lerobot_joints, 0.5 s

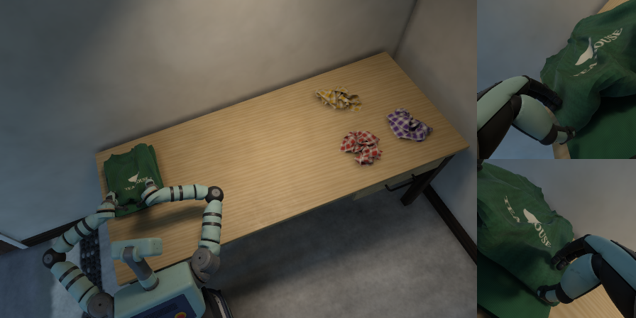R joints 107 57 -49 112 95 -122 112, 637 -106 883, 18 -1 -98, 98 -3 18, 38, tips 13 14 105, 18 64 105, 4 64 105. L joints 120 59 -66 108 93 -104 107, 649 80 882, 17 -1 -99, -98 3 -17, 37, tips 13 -15 104, 18 -65 106, 3 -65 106. Torso joints 35. Base. Camera -265 -349 2394, 50 -12 -86, -39 -92 -9
{"right_j1.pos": 107.3, "right_j2.pos": 57.3, "right_j3.pos": -49.2, "right_j4.pos": 112.3, "right_j5.pos": 94.9, "right_j6.pos": -121.7, "right_j7.pos": 112.4, "right_grip.pos": 47, "right_thumb_x.pos": 12.8, "right_thumb_y.pos": 14.0, "right_thumb_z.pos": 104.7, "right_index_x.pos": 17.7, "right_index_y.pos": 64.4, "right_index_z.pos": 105.0, "right_middle_x.pos": 3.7, "right_middle_y.pos": 64.3, "right_middle_z.pos": 105.1, "left_j1.pos": 120.0, "left_j2.pos": 58.9, "left_j3.pos": -66.4, "left_j4.pos": 108.0, "left_j5.pos": 92.5, "left_j6.pos": -104.4, "left_j7.pos": 107.2, "left_grip.pos": 46, "left_thumb_x.pos": 12.8, "left_thumb_y.pos": -14.5, "left_thumb_z.pos": 104.3, "left_index_x.pos": 17.8, "left_index_y.pos": -64.6, "left_index_z.pos": 105.5, "left_middle_x.pos": 3.4, "left_middle_y.pos": -64.6, "left_middle_z.pos": 105.6, "t1.pos": 35.4, "forward.pos": 0.0, "left.pos": 0.0, "turn_left.pos": 0.0}

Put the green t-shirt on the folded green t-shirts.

{"right_j1.pos": 102.7, "right_j2.pos": 58.4, "right_j3.pos": -48.1, "right_j4.pos": 113.3, "right_j5.pos": 90.4, "right_j6.pos": -117.9, "right_j7.pos": 108.9, "right_grip.pos": 47, "right_thumb_x.pos": 12.9, "right_thumb_y.pos": 13.9, "right_thumb_z.pos": 104.7, "right_index_x.pos": 17.6, "right_index_y.pos": 64.6, "right_index_z.pos": 105.0, "right_middle_x.pos": 3.7, "right_middle_y.pos": 64.1, "right_middle_z.pos": 105.6, "left_j1.pos": 117.1, "left_j2.pos": 58.2, "left_j3.pos": -67.1, "left_j4.pos": 107.2, "left_j5.pos": 88.4, "left_j6.pos": -102.2, "left_j7.pos": 106.8, "left_grip.pos": 46, "left_thumb_x.pos": 13.1, "left_thumb_y.pos": -15.1, "left_thumb_z.pos": 104.3, "left_index_x.pos": 17.8, "left_index_y.pos": -64.7, "left_index_z.pos": 105.5, "left_middle_x.pos": 3.4, "left_middle_y.pos": -64.6, "left_middle_z.pos": 105.6, "t1.pos": 35.3, "forward.pos": 0.0, "left.pos": 0.1, "turn_left.pos": 0.0}
